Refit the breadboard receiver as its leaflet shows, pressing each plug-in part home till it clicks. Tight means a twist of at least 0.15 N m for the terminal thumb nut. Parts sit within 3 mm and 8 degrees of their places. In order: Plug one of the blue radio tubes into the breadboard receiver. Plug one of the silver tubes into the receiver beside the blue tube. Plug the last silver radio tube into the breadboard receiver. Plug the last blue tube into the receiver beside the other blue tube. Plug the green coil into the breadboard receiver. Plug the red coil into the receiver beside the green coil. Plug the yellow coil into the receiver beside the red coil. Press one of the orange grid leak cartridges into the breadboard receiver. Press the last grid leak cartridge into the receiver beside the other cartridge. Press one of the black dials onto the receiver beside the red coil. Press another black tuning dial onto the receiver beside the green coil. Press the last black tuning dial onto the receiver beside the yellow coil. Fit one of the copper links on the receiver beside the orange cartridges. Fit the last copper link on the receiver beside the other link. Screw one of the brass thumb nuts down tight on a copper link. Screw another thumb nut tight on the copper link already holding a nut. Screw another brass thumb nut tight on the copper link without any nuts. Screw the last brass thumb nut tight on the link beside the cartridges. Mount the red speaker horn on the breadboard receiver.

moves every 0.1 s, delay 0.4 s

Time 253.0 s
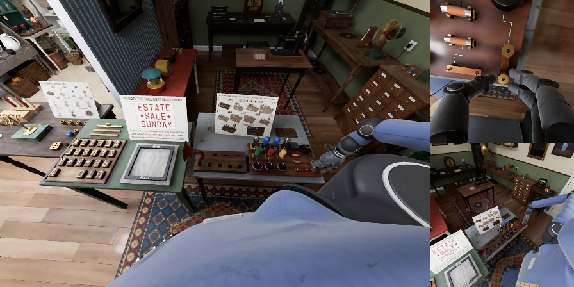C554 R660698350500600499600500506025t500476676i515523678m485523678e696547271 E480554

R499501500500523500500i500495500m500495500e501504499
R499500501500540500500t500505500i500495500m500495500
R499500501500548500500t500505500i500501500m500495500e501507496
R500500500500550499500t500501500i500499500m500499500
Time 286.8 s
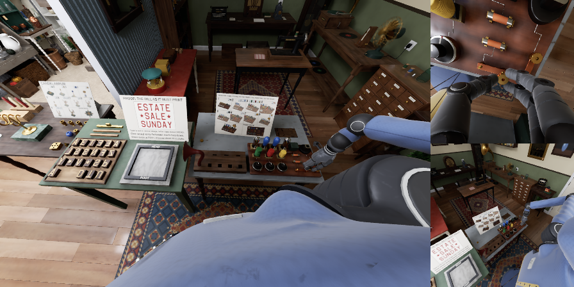C554 R645693351500600499598500518012t500481676i515515678m485515678e696555271 E480554

hold
R499500499
hold
R499501499
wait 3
R499501500i500493497
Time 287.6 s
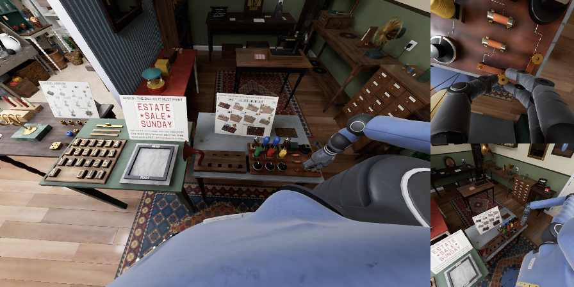C554 R645693351500600500598500518012t500481676i515515678m485515678e696555271 E480554

R499503500
R500504500
R500505500
R500506500
R499506499
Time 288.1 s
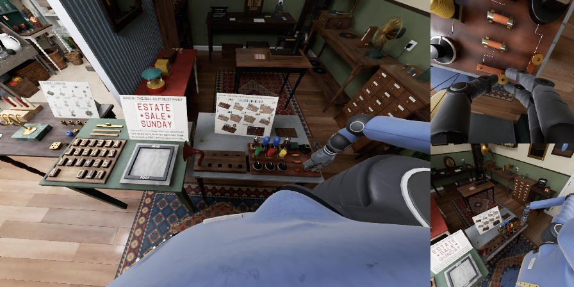C554 R645694351500600500598500518012t500481676i515515678m485515678e695554272 E480554

R499506499
R499506499
R499506499
R499505500
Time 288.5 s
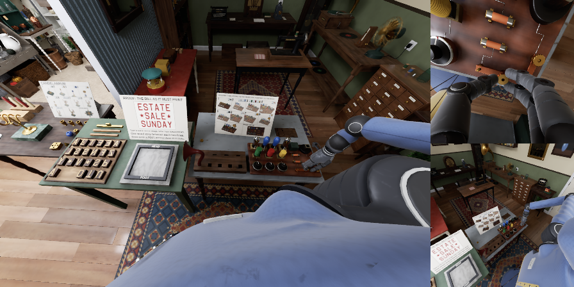C554 R645696351500600499598500518012t500481676i515515677m485515678e695554273 E480554

R499500499
hold
hold
hold
